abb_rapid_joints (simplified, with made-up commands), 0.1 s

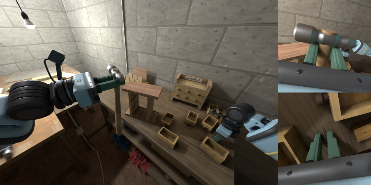R joints 47 61 -18 105 65 -102 171, 442 -449 836, 0 0 -100, 51 -86 0, 13. L joints 93 49 -51 130 65 -28 -156, 475 38 1199, 44 -90 1, -90 -44 0, 25. Torso joints 410. Base. Head -4 35. Camera 200 -7 1334, 82 -6 -57, -7 -100 0
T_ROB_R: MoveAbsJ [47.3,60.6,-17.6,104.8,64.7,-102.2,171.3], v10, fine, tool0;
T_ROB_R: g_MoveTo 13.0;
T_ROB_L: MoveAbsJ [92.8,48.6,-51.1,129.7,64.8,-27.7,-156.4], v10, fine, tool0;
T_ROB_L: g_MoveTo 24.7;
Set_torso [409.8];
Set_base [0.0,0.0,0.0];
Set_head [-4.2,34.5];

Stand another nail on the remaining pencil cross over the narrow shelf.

T_ROB_R: MoveAbsJ [47.0,60.6,-17.6,104.7,64.6,-101.9,171.3], v20, fine, tool0;
T_ROB_L: MoveAbsJ [92.8,48.6,-51.0,129.7,64.7,-27.7,-156.3], v20, fine, tool0;
T_ROB_L: g_MoveTo 0.0;
Set_base [0.0,0.2,0.0];
Set_head [-4.1,34.5];
